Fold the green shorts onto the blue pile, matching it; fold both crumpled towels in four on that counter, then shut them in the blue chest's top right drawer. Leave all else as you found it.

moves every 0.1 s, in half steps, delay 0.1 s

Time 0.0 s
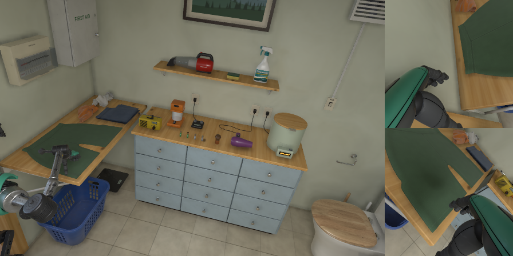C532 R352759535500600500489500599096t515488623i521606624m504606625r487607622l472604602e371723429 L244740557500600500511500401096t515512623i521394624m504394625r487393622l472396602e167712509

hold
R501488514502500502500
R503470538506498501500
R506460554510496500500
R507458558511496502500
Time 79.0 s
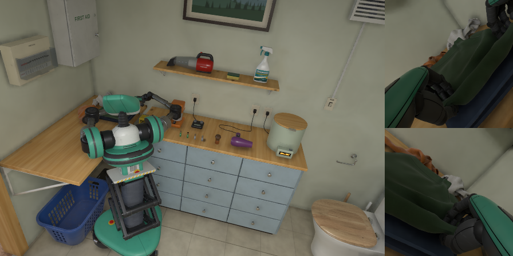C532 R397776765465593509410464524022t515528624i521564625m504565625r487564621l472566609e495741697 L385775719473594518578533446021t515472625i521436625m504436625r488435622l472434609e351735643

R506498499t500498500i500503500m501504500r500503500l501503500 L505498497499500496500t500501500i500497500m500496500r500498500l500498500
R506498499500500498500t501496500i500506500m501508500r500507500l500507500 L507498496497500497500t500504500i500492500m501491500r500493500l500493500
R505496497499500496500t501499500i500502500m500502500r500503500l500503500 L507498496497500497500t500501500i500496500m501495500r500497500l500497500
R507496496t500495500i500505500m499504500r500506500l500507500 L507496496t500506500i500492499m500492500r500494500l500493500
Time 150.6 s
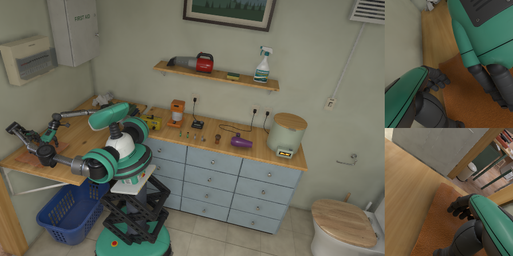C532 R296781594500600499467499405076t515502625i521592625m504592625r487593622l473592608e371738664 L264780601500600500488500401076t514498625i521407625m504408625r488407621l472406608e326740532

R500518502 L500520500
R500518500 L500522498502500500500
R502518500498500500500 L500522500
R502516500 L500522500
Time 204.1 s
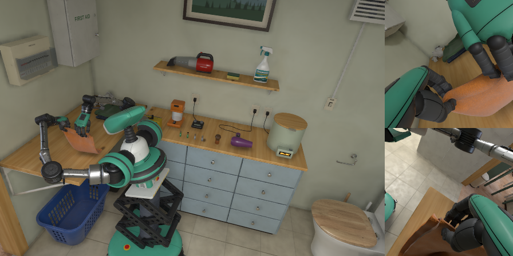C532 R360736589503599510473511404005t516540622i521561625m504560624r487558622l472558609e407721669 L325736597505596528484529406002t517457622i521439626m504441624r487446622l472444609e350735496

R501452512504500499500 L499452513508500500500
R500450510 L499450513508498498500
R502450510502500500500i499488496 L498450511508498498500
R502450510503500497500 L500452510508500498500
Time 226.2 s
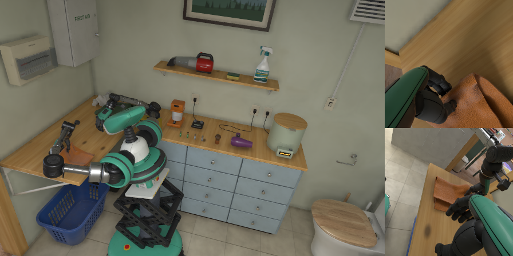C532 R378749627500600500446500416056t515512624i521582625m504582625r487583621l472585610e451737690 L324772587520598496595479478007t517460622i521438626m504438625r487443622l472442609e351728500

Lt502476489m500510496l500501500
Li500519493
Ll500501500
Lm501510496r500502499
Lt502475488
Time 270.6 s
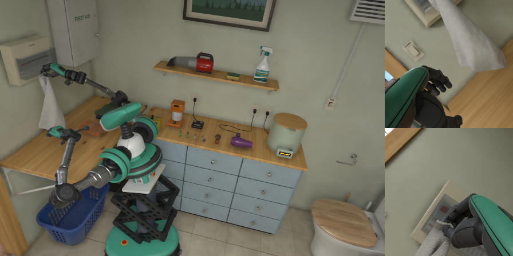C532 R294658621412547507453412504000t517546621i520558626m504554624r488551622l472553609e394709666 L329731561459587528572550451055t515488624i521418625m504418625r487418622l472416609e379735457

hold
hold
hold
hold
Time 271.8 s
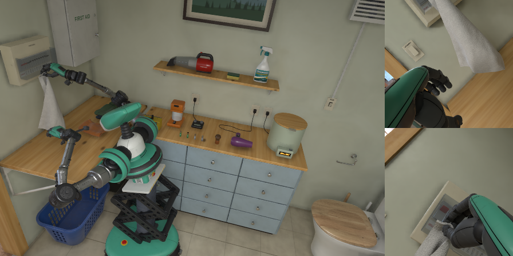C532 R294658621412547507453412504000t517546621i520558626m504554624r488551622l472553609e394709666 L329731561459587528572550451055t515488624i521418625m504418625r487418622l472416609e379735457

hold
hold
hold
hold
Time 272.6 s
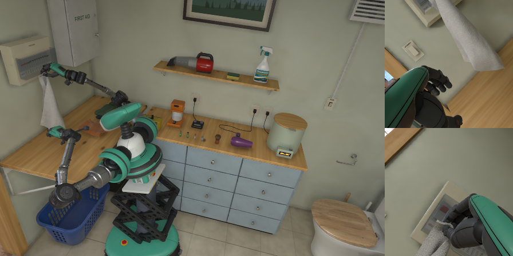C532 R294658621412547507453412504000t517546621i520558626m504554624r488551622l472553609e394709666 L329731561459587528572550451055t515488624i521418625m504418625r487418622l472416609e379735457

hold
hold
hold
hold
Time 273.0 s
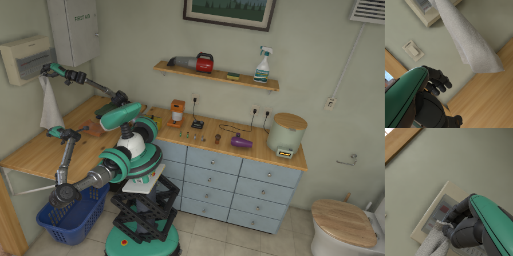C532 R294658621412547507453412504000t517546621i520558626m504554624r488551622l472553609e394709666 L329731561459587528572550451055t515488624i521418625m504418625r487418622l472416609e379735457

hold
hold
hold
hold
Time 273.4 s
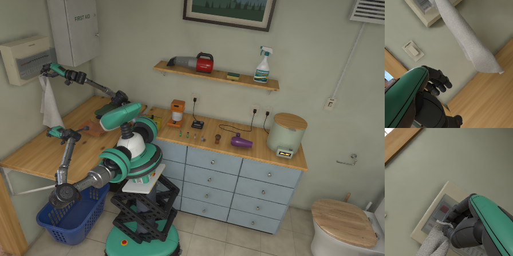C532 R294658621412547507453412504000t517546621i520558626m504554624r488551622l472553609e394709666 L329731561459587528572550451055t515488624i521418625m504418625r487418622l472416609e379735457

hold
hold
hold
hold
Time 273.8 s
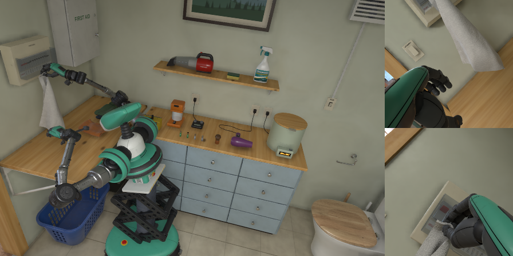C532 R294658621412547507453412504000t517546621i520558626m504554624r488551622l472553609e394709666 L329731561459587528572550451055t515488624i521418625m504418625r487418622l472416609e379735457

hold
hold
hold
hold
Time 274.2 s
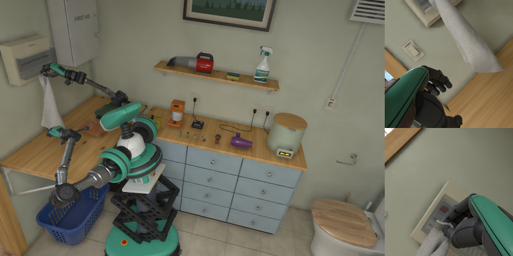C532 R294658621412547507453412504000t517546621i520558626m504554624r488551622l472553609e394709666 L329731561459587528572550451055t515488624i521418625m504418625r487418622l472416609e379735457

R498500500500494498500
R494500499501486496500
R492498500501484496500
R492498500500484498500
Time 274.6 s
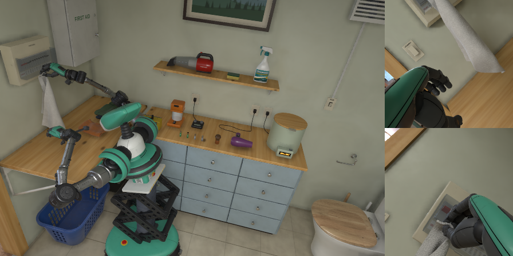C532 R293658620413549502451413500000t517546621i520558626m504554624r488551622l472553609e394710667 L329731561459587528572550451055t515488624i521418625m504418625r487418622l472416609e379735457

R492500500500484498500
R494500499501484496500m501495498
R493500497501484496500
R493500497499484496500
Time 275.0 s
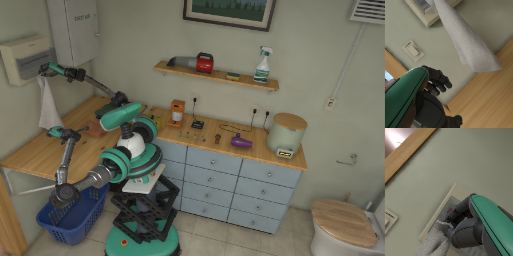C532 R291658620414551491449414494000t517546621i520558626m504554624r488551622l472553609e394711667 L329731561459587528572550451055t515488624i521418625m504418625r487418622l472416609e379735457

R493498497499486496500
R493498497501484496500
R493500495502484498500
R493500495502482498500
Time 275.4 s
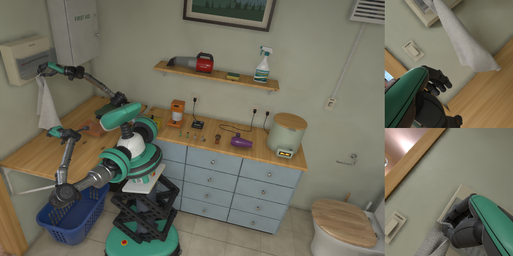C532 R289658619418554480448416487000t517546621i520558626m504554624r488551622l472553609e392712666 L329731561459587528572550451055t515488624i521418625m504418625r487418622l472416609e379735457

R493502495501482496500
R493500497501482496500
R493500495501482496500
R493500495501484496500
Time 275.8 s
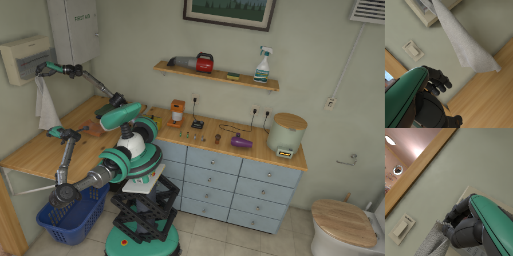C532 R288658618422556471448417480000t517546621i520558626m504554624r488551622l472553609e390712663 L329731561459587528572550451055t515488624i521418625m504418625r487418622l472416609e379735457

R493502495501484496500
R495502495502482498500
R494502493503482497500
R492502494503482495500
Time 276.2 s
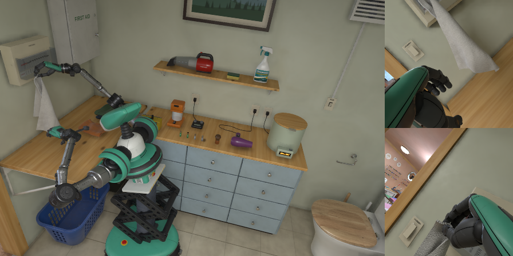C532 R286659616429559462448419472000t517546621i520557626m504554624r488551622l472553609e388711658 L329731561459587528572550451055t515488624i521418625m504418625r487418622l472416609e379735457

R492500492501482496500
R494502491502484498500
hold
R500500500500498498500
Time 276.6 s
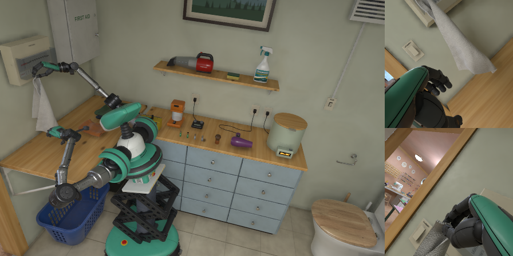C532 R285660614435561455450421464000t517546621i520557626m504554624r488551622l472553609e386709651 L329731561459587528572550451055t515488624i521418625m504418625r487418622l472416609e379735457

hold
R502498500500500500500
hold
hold
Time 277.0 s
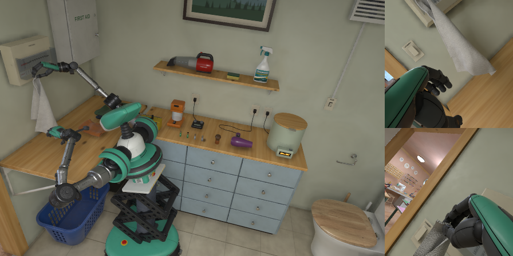C532 R285660614436562454450421464000t517546621i520557626m504554624r488551622l472553609e386708651 L329731561459587528572550451055t515488624i521418625m504418625r487418622l472416609e379735457

hold
hold
hold
hold
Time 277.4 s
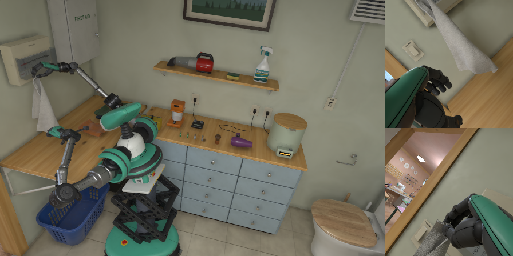C532 R285660614436562454450421465000t517546621i520557626m504554624r488551622l472553609e386708651 L329731561459587528572550451055t515488624i521418625m504418625r487418622l472416609e379735457

hold
hold
hold
hold
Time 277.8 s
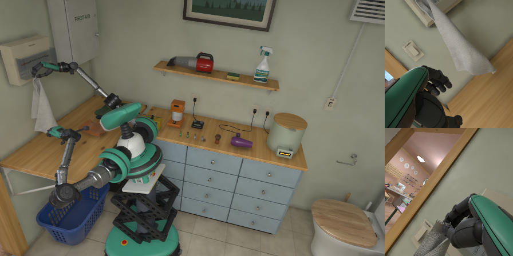C532 R285660614436562454450421465000t517546621i520557626m504554624r488551622l472553609e386708651 L329731561459587528572550451055t515488624i521418625m504418625r487418622l472416609e379735457

hold
hold
hold
hold
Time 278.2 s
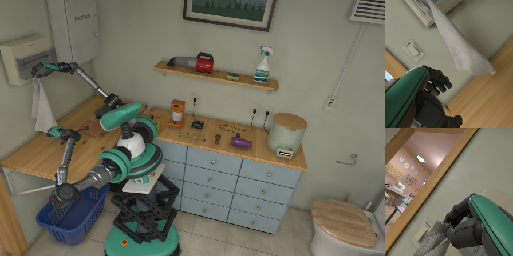C532 R285660614436562454450421465000t517546621i520557626m504554624r488551622l472553609e386708651 L329731561459587528572550451055t515488624i521418625m504418625r487418622l472416609e379735457

hold
hold
hold
hold
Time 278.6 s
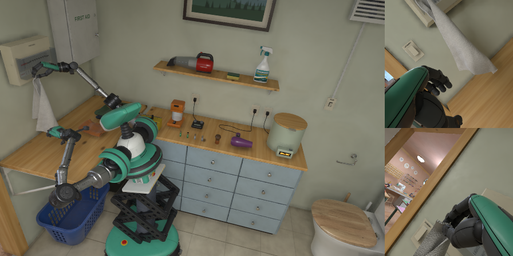C532 R285660614436562454450421465000t517546621i520557626m504554624r488551622l472553609e386708651 L329731561459587528572550451055t515488624i521418625m504418625r487418622l472416609e379735457

hold
hold
hold
hold
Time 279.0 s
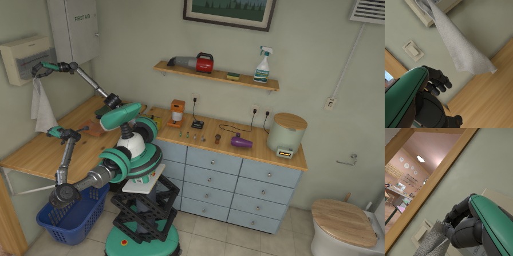C532 R285660614436562454450421465000t517546621i520557626m504554624r488551622l472553609e386708651 L329731561459587528572550451055t515488624i521418625m504418625r487418622l472416609e379735457

hold
hold
hold
hold
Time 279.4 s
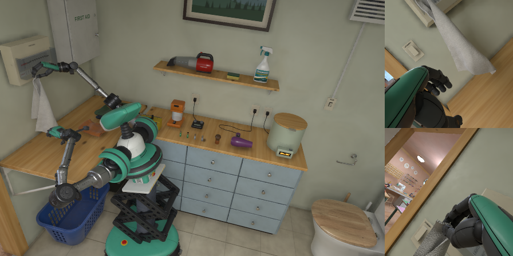C532 R285660614436562454450421465000t517546621i520557626m504554624r488551622l472553609e386708651 L329731561459587528572550451055t515488624i521418625m504418625r487418622l472416609e379735457

hold
hold
hold
hold
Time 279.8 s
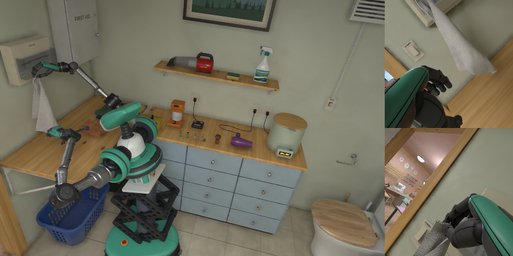C532 R285660614436562454450421465000t517546621i520557626m504554624r488551622l472553609e386708651 L329731561459587528572550451055t515488624i521418625m504418625r487418622l472416609e379735457

hold
hold
hold
hold
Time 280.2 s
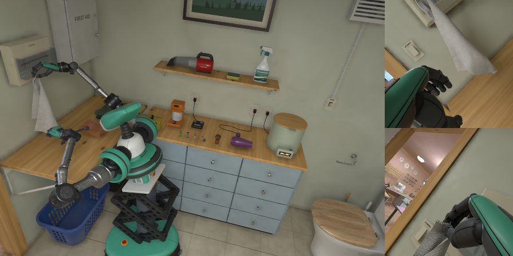C532 R285660614436562454450421465000t517546621i520557626m504554624r488551622l472553609e386708651 L329731561459587528572550451055t515488624i521418625m504418625r487418622l472416609e379735457

hold
hold
hold
hold
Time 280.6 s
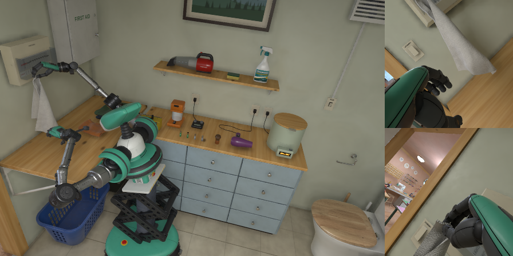C532 R285660614436562454450421465000t517546621i520557626m504554624r488551622l472553609e386708651 L329731561459587528572550451055t515488624i521418625m504418625r487418622l472416609e379735457

hold
hold
hold
hold
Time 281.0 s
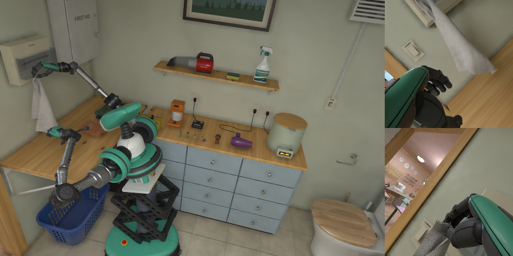C532 R285660614436562454450421465000t517546621i520557626m504554624r488551622l472553609e386708651 L329731561459587528572550451055t515488624i521418625m504418625r487418622l472416609e379735457

hold
hold
hold
hold
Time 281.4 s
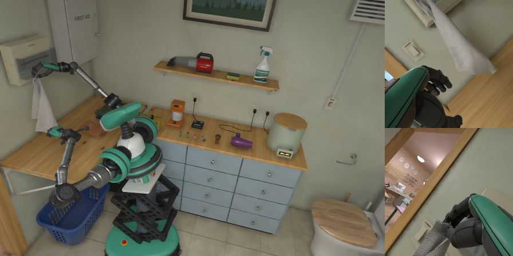C532 R285660614436562454450421465000t517546621i520557626m504554624r488551622l472553609e386708651 L329731561459587528572550451055t515488624i521418625m504418625r487418622l472416609e379735457

hold
R508514500503500495500
R516530500508502490500e508512535
R523538501508502490500
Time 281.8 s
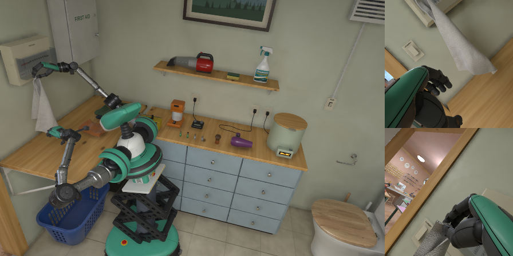C532 R286662614437564456448423463000t517546621i520557626m504554624r488551622l472553609e387710654 L329731561459587528572550451055t515488624i521418625m504418625r487418622l472416609e379734457

R529538500508502488500
R533542499509502488500
R536544498509500488500
R543544498509500486500
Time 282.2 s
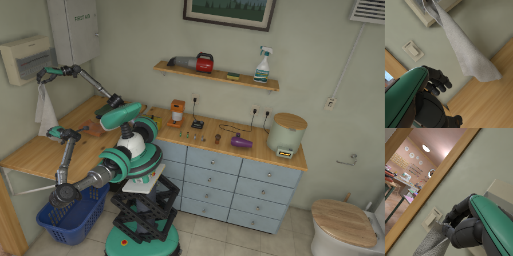C532 R293672614442572461441430460000t517546621i520557626m504554624r488551622l472553609e389715664 L329731561459587528572550451055t515488624i521418625m504418625r487418622l472416609e379734457

R547546498509500486500
R551546497509500488500
R551548497507500486500
R549548497507500486500
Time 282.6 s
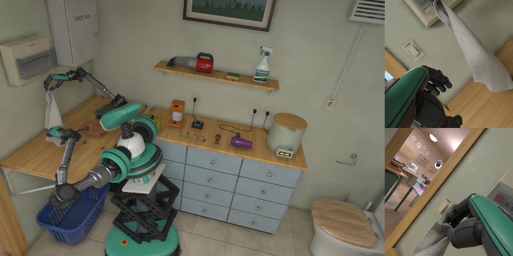C532 R303683614449579467434439456000t517546621i520558626m504554624r488551622l472553609e394720673 L329731561459587528572550451055t515488624i521418625m504418625r487418622l472416609e379734457

R547550498508500488500
R549550497508498488500e528512533
R549550497508498488500
R551548497508498488500
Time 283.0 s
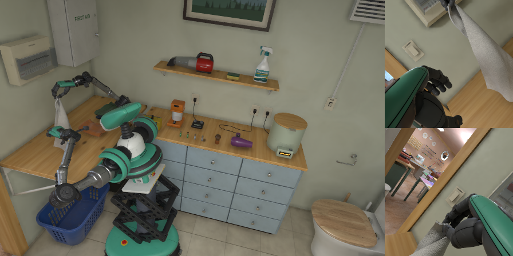C532 R315695613457585471429448453000t517546621i520558626m504554624r488551622l472553609e400723681 L329731561459587528572550451055t515488624i521418625m504418625r487418622l472416609e379734457

R548550495508498488500
R546548496508498488500
R546546496508498488500
R546544496508496490500
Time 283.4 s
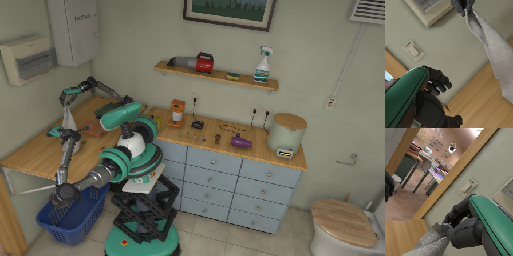C532 R326707613464590476425457449000t517546621i520558626m504554624r488551622l472553609e405727686 L329731561459587528572550451055t515488624i521418625m504418625r487418622l472416609e379734457

R544544496506494490500
R544542496506494490500
R544542496506496490500
R542542496506496490500e527510518
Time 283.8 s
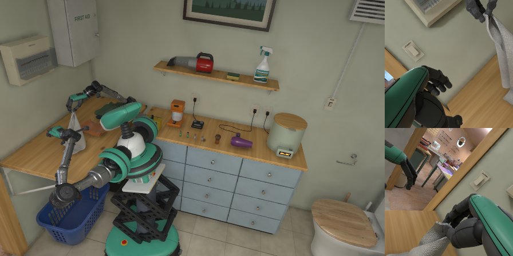C532 R335715612470593479425463445000t517546621i520558626m504554624r488551622l472553609e410731689 L329731561459587528572550451055t515488624i521418625m504418625r487418622l472416609e379734457

R542542496506494492500
R542540495506494492500
R540540495506496490500
R540540495506496490500
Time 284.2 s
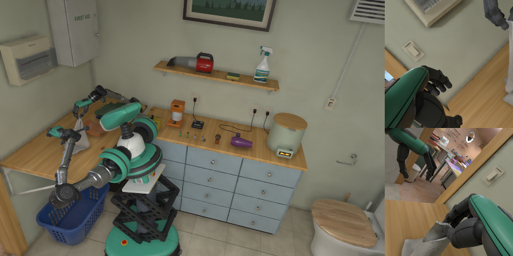C532 R344725611476595482425470441000t517546621i520558626m504554624r488551622l472553609e415733693 L329731561459587528572550451055t515488624i521418625m504418625r487418622l472416609e379735457

R538536495506496492500
R524520499505496495500
R508506500
hold
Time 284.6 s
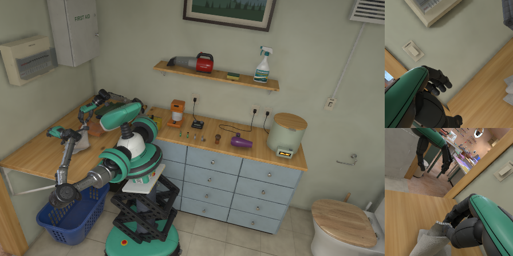C532 R351731611481597485425476438000t517546621i520558626m504554624r488551622l472553609e417734694 L329731561459587528572550451055t515488624i521418625m504418625r487418622l472416609e379735457

hold
hold
hold
L489504507498510498500
